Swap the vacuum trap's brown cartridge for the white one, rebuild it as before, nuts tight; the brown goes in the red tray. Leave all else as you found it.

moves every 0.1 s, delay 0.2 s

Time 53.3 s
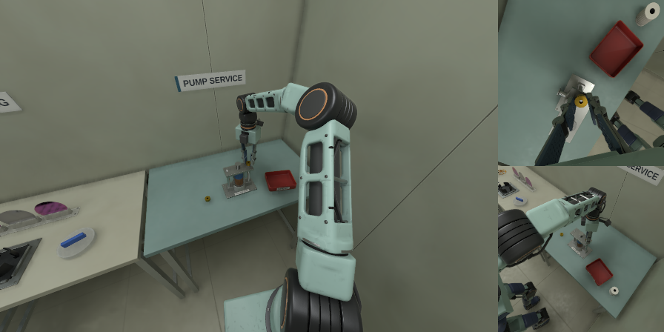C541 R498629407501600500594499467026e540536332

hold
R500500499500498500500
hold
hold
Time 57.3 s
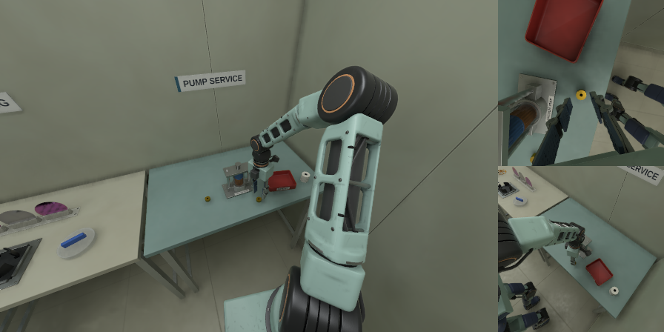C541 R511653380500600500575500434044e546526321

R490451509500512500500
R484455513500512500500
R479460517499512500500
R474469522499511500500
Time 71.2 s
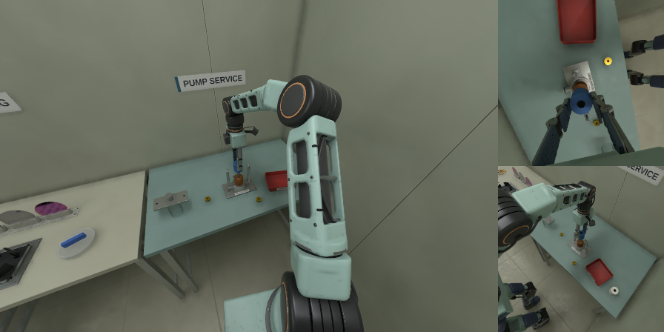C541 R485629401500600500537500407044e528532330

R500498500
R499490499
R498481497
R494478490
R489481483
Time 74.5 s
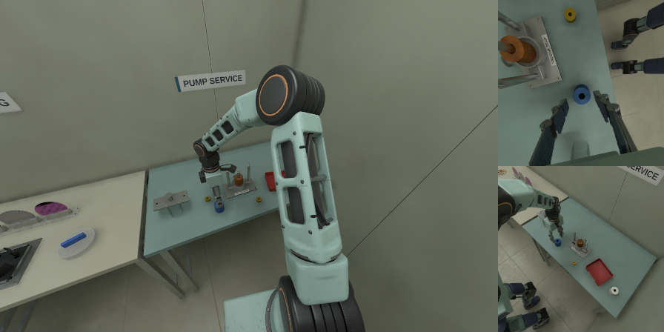C541 R464648367500600500537500407060e518525322

R519460530
R523467536
R525475539
R526485541
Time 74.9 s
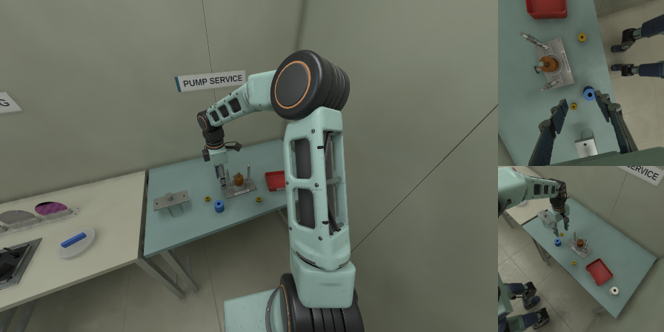C541 R470628377500600500537500407063e524521318

R527494541
R522506534
R515515524
R508524513
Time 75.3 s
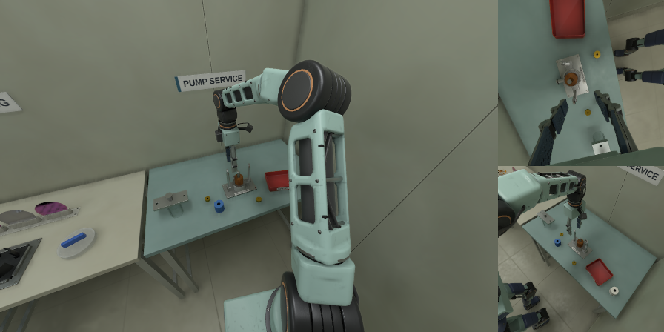C541 R481620394500600500537500407063e527526324

R504530506e504512511
R501529502
R500523500
R500512499
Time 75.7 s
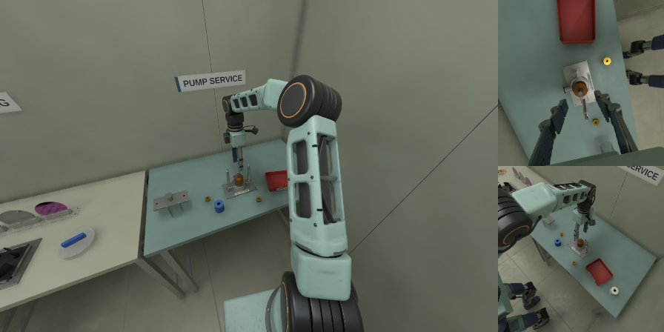C541 R485630401500600499537499407063e529532330

hold
hold
R500500500
hold
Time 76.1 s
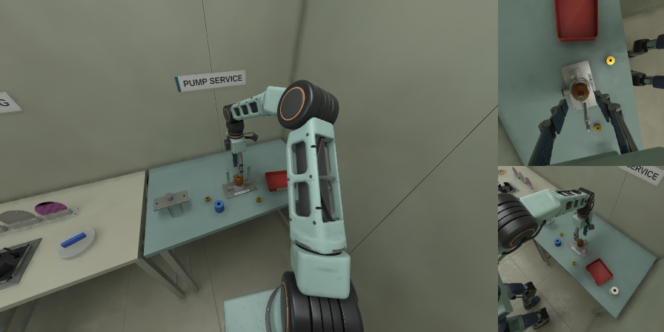C541 R485636401500600500537500407063e529534332

hold
R500509500
R500520500
R500529500
R500531500
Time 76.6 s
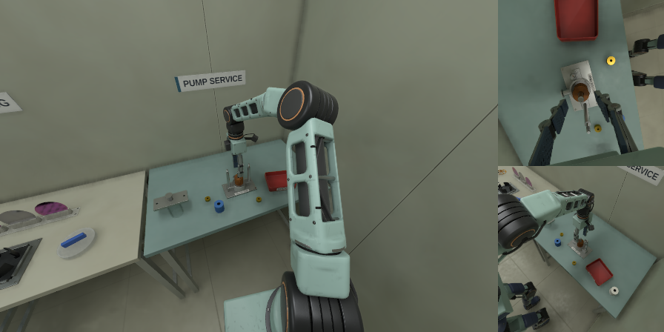C541 R485639401500600500537500407063e529535332

R500527500
R500519500
R500510500
hold
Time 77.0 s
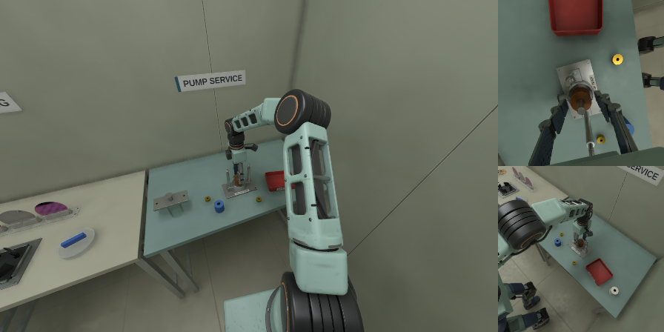C541 R486651401500600500537500407063e528540336

hold
R500499500500500500460
R500499500500500500460
R499500500500500500460
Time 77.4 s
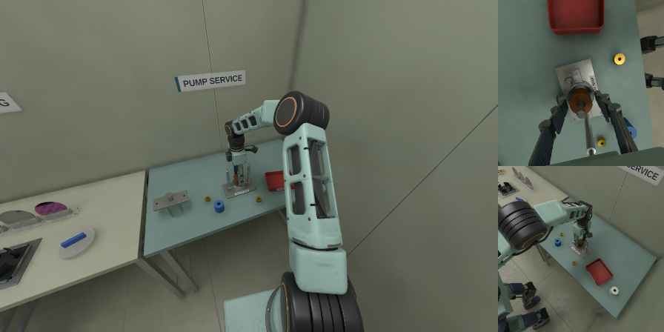C541 R485652401500600500537500407063e528541337

R500500500500500500460
R500500500500500500490
R500500500500500500490
R500500500500500500490
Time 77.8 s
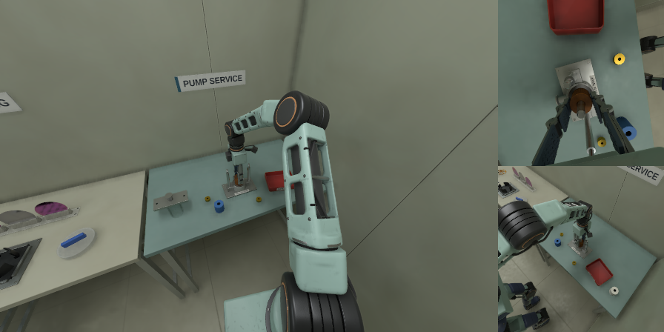C541 R485652401500600500537500407044e528541337

hold
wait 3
R500494500
R500486500
R500477500
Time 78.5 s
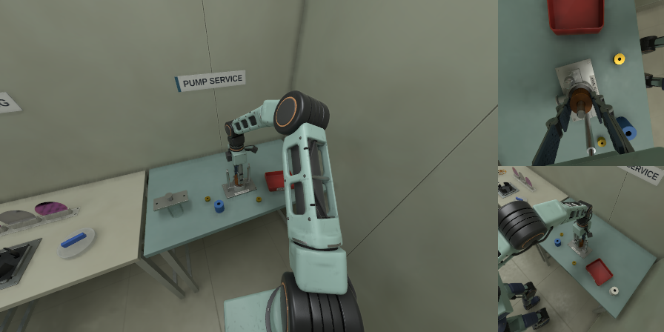C541 R485652401500600500537500407044e528541337

R500472500
R500468500
R500469500
R500470500
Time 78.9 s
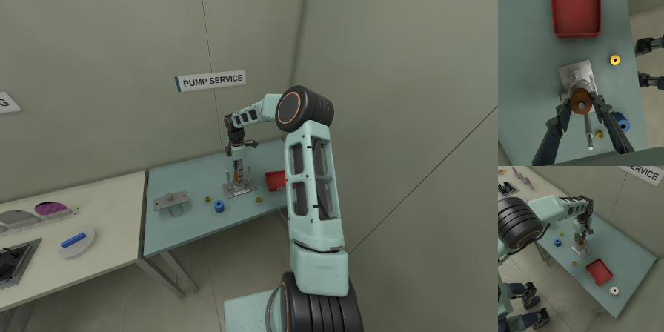C541 R486644401500600500537500407044e529537334

R500472500
R500473500
R500476500
R500487499
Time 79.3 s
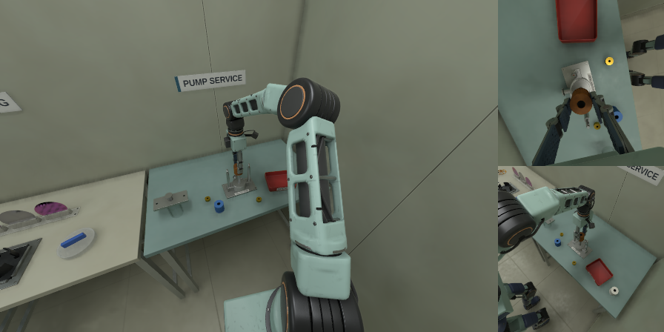C541 R486632401500600500537500407044e529533331

R500501500
hold
hold
R503489500
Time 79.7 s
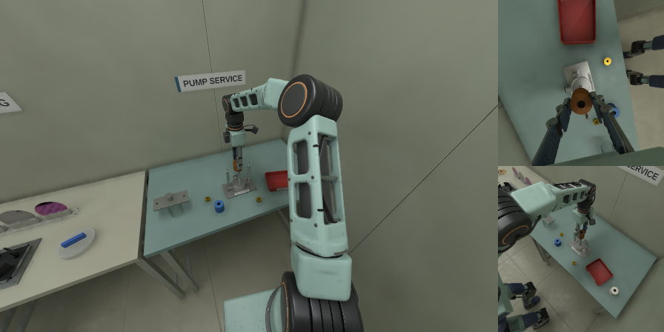C541 R485628401500600500537500407044e529531329

R506480500
R515477502
R526483503
R540490506
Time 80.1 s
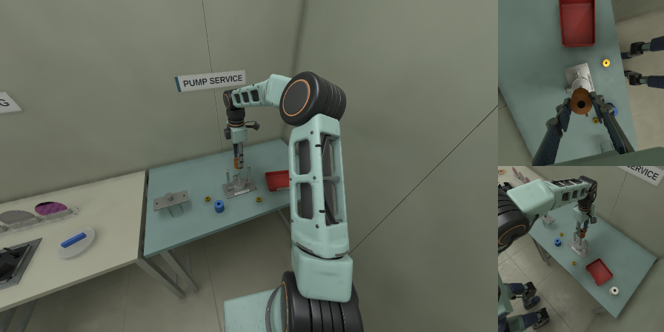C541 R487622402500600500537500407044e529530328

R549499507
R553508507
R552515508e527506501
R551521508500500500500e527509503
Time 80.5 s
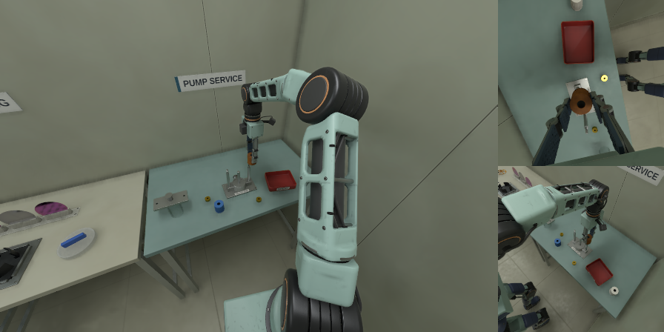C541 R505619404500600500537500407044e536528325

R549525507
R547529506
R543533506
R536538505
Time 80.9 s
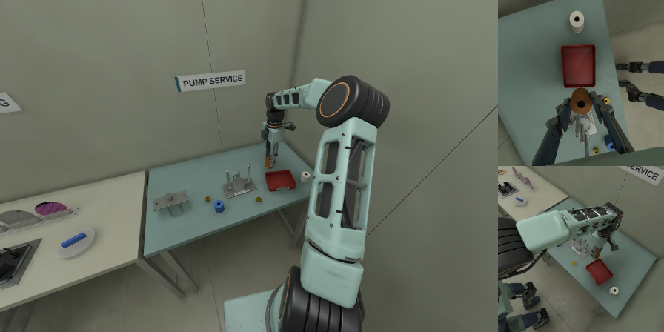C541 R527629408500600500537500407044e547531326

R527539504
R515533502
R506524501
R501513500
